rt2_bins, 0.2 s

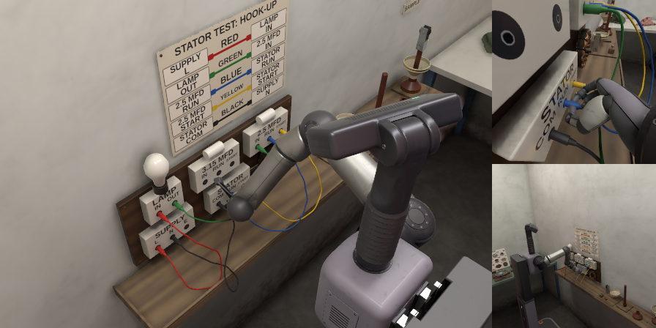R 566 -135 96, 71 5 -70, -8 -99 -15, 0, tips 12 32 90, 15 50 93, 6 37 53, -9 36 47. Base. Camera -167 515 1181, 52 -50 -70, -70 -71 -1

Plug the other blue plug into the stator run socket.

0 125 128 128 128 128 128 255 127 128 129 128 129 129 128 128 128 128 128 128 128 128 128
